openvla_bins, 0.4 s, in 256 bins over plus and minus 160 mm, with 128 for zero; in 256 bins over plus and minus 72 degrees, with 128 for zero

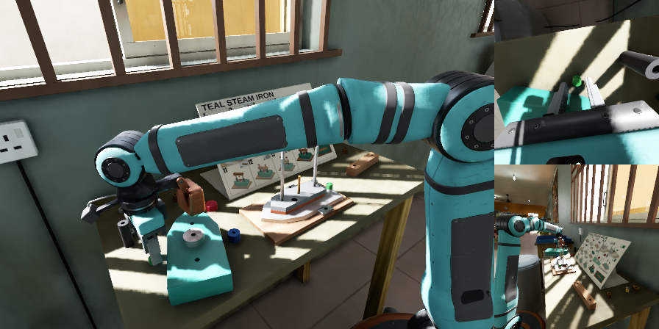R -204 190 586, 4 90 44, -63 -32 71, 33. Camera 448, -5 -89 -44

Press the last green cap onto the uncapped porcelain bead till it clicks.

129 134 131 128 128 128 78
